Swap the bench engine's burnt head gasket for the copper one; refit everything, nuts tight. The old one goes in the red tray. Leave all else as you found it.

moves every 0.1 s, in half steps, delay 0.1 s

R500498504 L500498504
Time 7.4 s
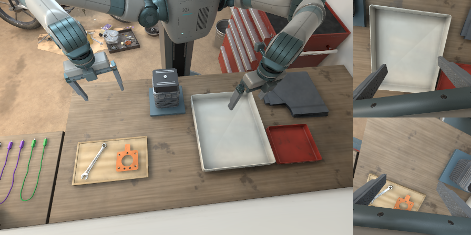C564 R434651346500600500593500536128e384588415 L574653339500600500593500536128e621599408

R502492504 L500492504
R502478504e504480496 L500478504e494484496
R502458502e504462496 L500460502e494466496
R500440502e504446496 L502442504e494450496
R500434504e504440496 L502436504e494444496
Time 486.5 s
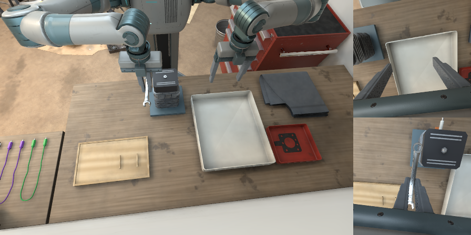C564 R479647349499600500600501505013e398593367 L558649363500600500599500514102e625599413

R573522511500492498500 L598500491500452498500
R533518506 L554498496500472498500
L522496498
hold
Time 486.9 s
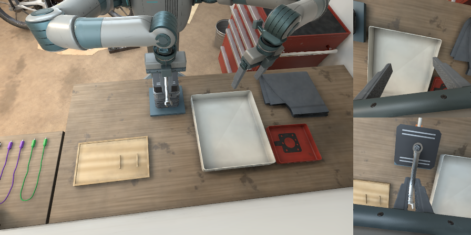C564 R495650350499600500600500510013e412593364 L576650361499600500591501542102e633601422

hold
hold
hold
hold
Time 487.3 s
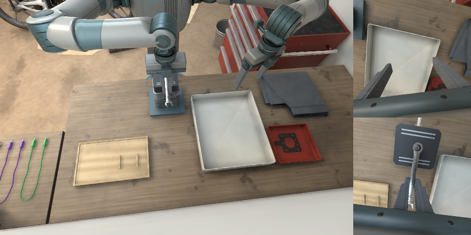C564 R496651351500600500599500510013e412594364 L578650361500600500589500545102e633601423

R494498502 L494498502
R492498503 L492498501
hold
hold
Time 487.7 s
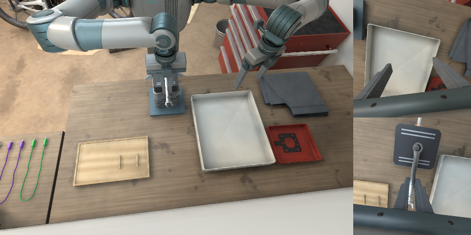C564 R495651351500600500599500510013e412594364 L578650361500600500589500545102e633601423

hold
hold
R496506502
R496512502498500500500
R496514500
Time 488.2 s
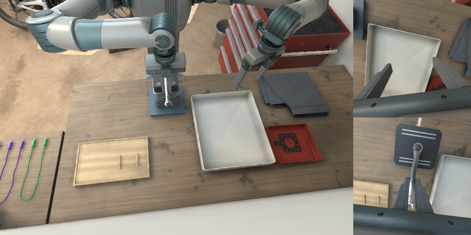C564 R495651351500600500599500510013e412594364 L577650361500600500589500545102e633601422

R498512500
hold
R498504502
hold
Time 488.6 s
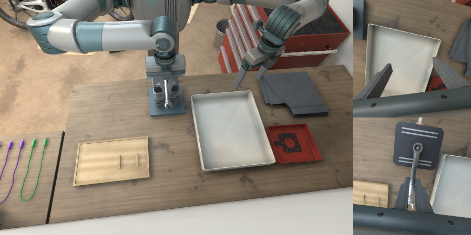C564 R495653350500600500599500510013e411595363 L577650361500600500589500545102e633601422

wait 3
R498500502
R500500502500498500500
R500500504500496500500
hold
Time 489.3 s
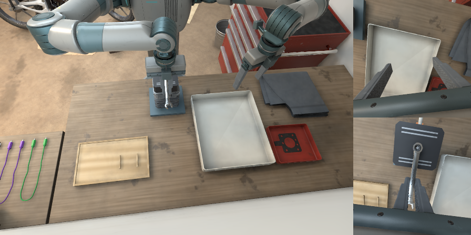C564 R495654350500600500599500511013e411595363 L577650361500600500589500545102e633601422

R496500502500500500500
R492500501500504500500
R492500499500508500500
R494500500
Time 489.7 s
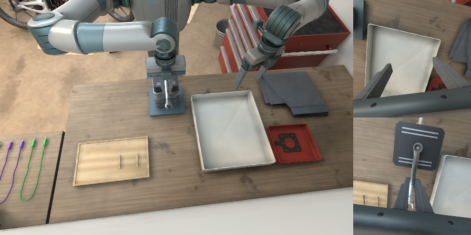C564 R495654350500600500599500511013e411596363 L577650361500600500589500545102e633601422

R498500502500502500500
R500500504500496500500
R502500504500494500500
R500500504
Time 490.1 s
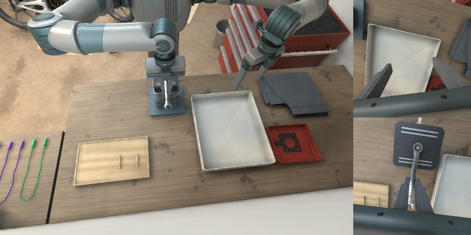C564 R495655350500600500600500510013e411596363 L577650361500600500589500545102e633601422

R496500502500500498500
R496500502
R496500502
hold
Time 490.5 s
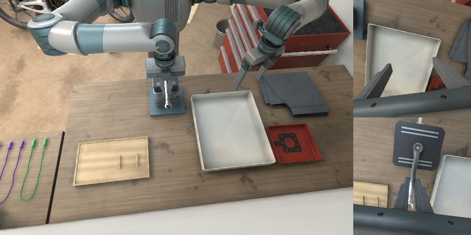C564 R495655350500600500599500511013e411596363 L577650361500600500589500545102e633601422

R498500502
hold
hold
hold
R484498501500518500500
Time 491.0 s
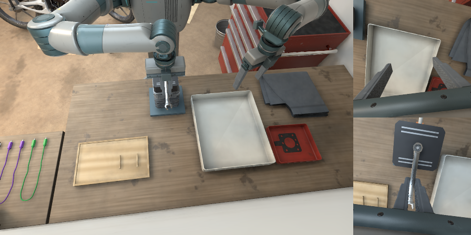C564 R495655350500600500599500510013e411597363 L577650361500600500589500545102e633601422

R470498502500538500500
R460498503500552500500
R456496507500558500500 L496496502
R457496511500558500500
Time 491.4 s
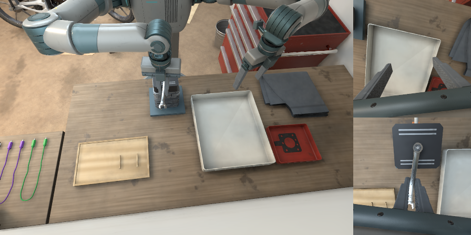C564 R491655350501600500600499491013e408596364 L577650361500600500589500545102e633601422

R457498513500558502500
R457498517502560502500
R459498519502558502500
R467498517502542500500
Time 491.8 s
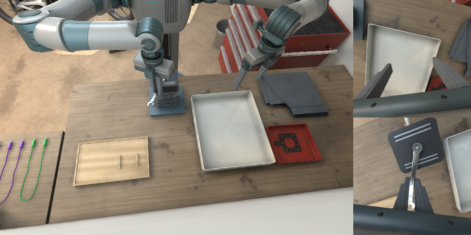C564 R485655352500600499592499460013e401595365 L577650361500600500589500545102e633601422

hold
R489498509502510502500
R490498507
hold
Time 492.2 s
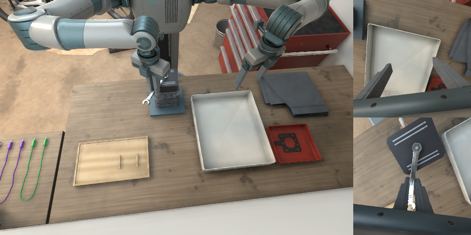C564 R483655353501600499586499449013e398594367 L578650361499600500589500545102e633601422

R490498507502506502500
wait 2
R498498502502492502500e512498497
R506498498502480502500
R506498498502480502500
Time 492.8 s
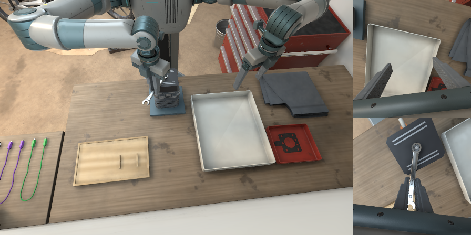C564 R483655353501600499586499449013e398594367 L577650361500600500589500545102e633601422

R506496498500484502500
R502496500500490502500
R502494500500492500500
R498494502500498500500
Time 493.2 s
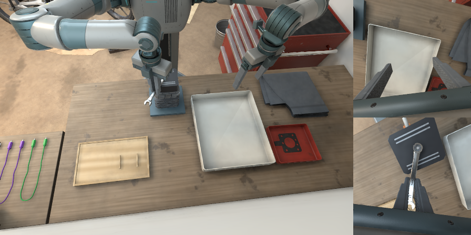C564 R484655353500600500590500456013e400594366 L577650361500600500589500545102e633601422

R494492502500504500500
R494492502500504500500
R496492502500500500500
R498486502
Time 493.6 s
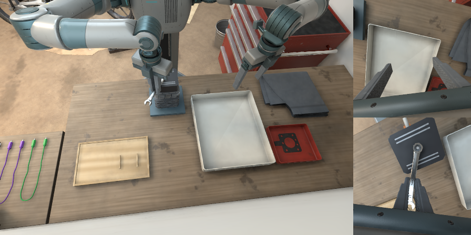C564 R484654352500600500590500456013e400593366 L577650361500600500589500545102e633601422

R500480502
R498474502
R494474498
R477472484
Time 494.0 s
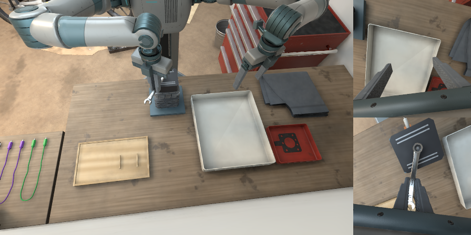C564 R484652352500600500590500457013e400592366 L577650361500600500589500545102e633601422

R455474463
R425484437
R401502415
R386526402e431532515
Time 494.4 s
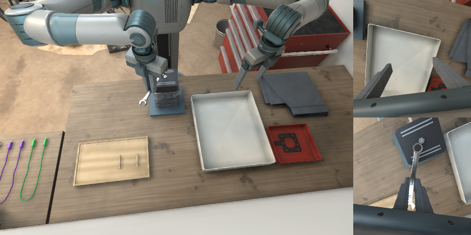C564 R479648347500600500590500457013e397592368 L577650361500600500589500545102e633601422

R382546399498500500500
R384566402
R389578406
R391586408498498500500
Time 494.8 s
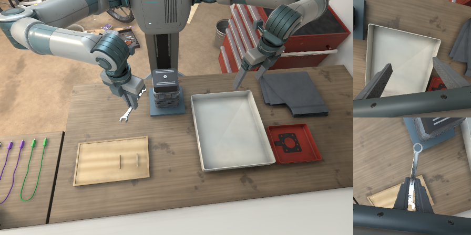C564 R461654331500600501590500457013e385598370 L577650361500600500589500545102e633601422

R393590408
R393590408
R393590408
R393590408
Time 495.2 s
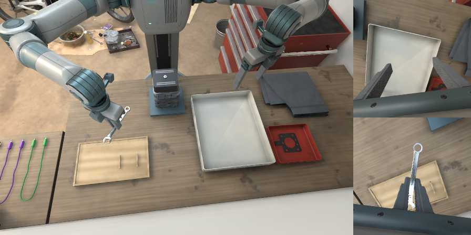C564 R443668316501600501591500458013e378608371 L577650361500600500589500545102e633601422

R395592410
R395592410
R399590413
R416586426
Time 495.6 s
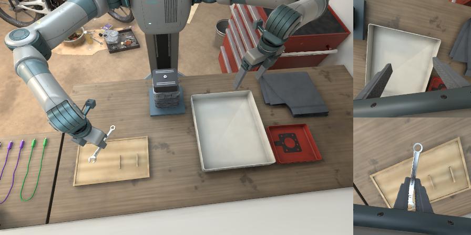C564 R426684301501600501591500458013e377616371 L577650361500600500589500545102e633601422

R438582445
R463572467
R483558483
R496540496
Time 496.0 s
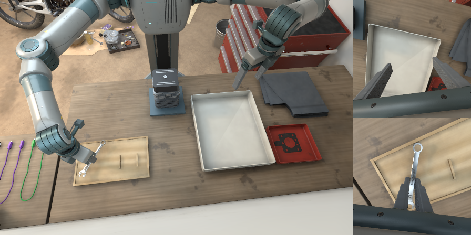C564 R414697290501600500591500458013e381624369 L577650361500600500589500545102e633601422

R500524500
hold
hold
hold
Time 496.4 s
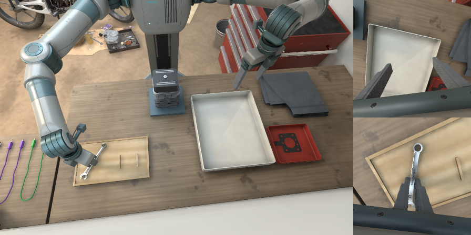C564 R413703289500600500591500458013e381627369 L577650361500600500589500545102e633601422

hold
hold
R500498502500500500520
hold
hold
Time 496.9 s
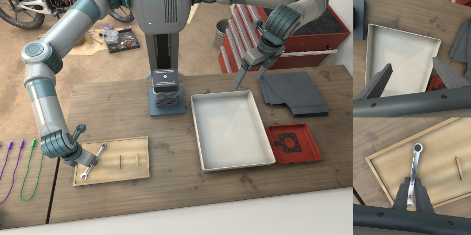C564 R413703289500600500591500458031e382627369 L577650361500600500589500545102e633601422

hold
R500492504
R498480506
R499456514e492472503
